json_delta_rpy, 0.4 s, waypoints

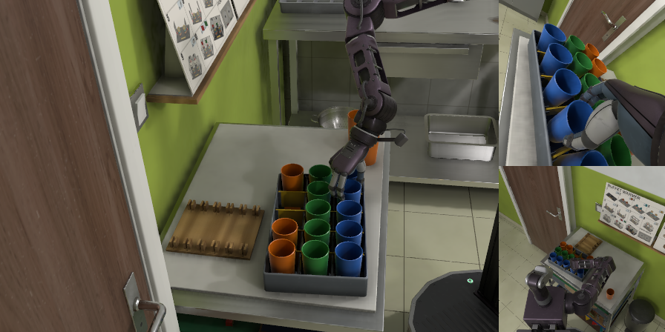R 520 -69 102, 0 0 -100, 98 20 0, 46, tips 13 7 104, 20 66 105, 5 66 105, -9 36 47, -18 35 43. Base. Camera 1116 811 934, -31 -76 -58, -90 42 -7

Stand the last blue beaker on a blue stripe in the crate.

{"arm": {"position": {"x": 0.4, "y": -0.3, "z": -7.0}, "rotation": {"roll": 0.1, "pitch": -0.1, "yaw": -0.1}, "grip": 0.39, "thumb": {"thumb_x": 1.0, "thumb_y": 10.0, "thumb_z": -1.0}, "index": {"index_x": -1.0, "index_y": -5.0, "index_z": -1.0}, "middle": {"middle_x": 0.0, "middle_y": -5.0, "middle_z": -1.0}, "ring": {"ring_x": -0.3, "ring_y": -0.7, "ring_z": 0.4}, "little": {"little_x": 0.3, "little_y": 0.0, "little_z": 0.1}}, "base": {"forward": 0.1, "left": -0.1, "turn_left": 0.0}}
